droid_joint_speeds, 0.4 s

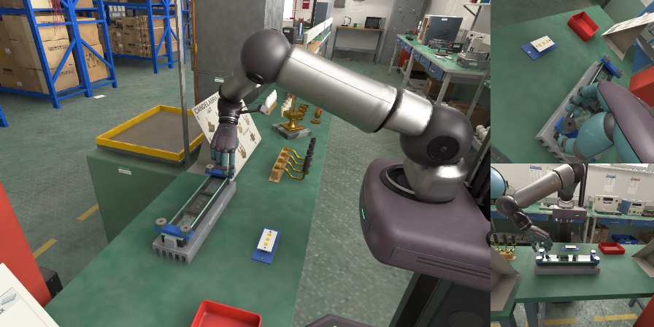R joints -2 71 -54 74 -109 -98 18, 520 -147 916, 0 -1 -100, -20 98 -1, 38, tips 15 20 125, 24 73 125, 6 74 126, -10 41 66, -22 39 60. Torso joints 751. Base. Camera 258 587 1376, 24 -84 -49, -95 -30 4

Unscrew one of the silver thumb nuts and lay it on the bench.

[-0.22, -0.29, -0.03, 0.88, 0.89, 0.82, 0.99, 0.60, 0.000, 0.000, 0.000, 0.000, 0.000, 0.000, 0.000, 0.000, 0.000, 0.000, 0.000, 0.000, 0.000, 0.000, 0.000, 0.001, 0.000, 0.000, 0.000]
